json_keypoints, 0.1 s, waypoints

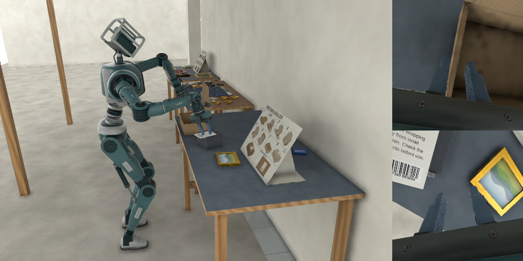R 484 -430 943, 29 -4 -96, 78 -56 26, 36. L 460 122 928, 39 -1 -92, -1 -100 1, 24. Base. Camera 170 -2069 1567, 15 93 -34, 99 -16 -2
{"right": {"points": [449.4, -424.5, 1058.1, 462.5, -413.9, 936.1, 506.0, -445.1, 950.6]}, "left": {"points": [413.8, 123.1, 1038.8, 459.9, 100.2, 928.2, 460.4, 143.9, 928.0]}, "base": [0.0, 0.0, 0.000]}

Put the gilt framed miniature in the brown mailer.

{"right": {"points": [472.7, -526.0, 1057.4, 475.1, -522.5, 934.3, 526.8, -538.1, 947.4]}, "left": {"points": [413.5, 122.6, 1038.6, 459.7, 100.5, 927.9, 459.6, 144.2, 927.8]}, "base": [-0.1, -0.5, 0.000]}
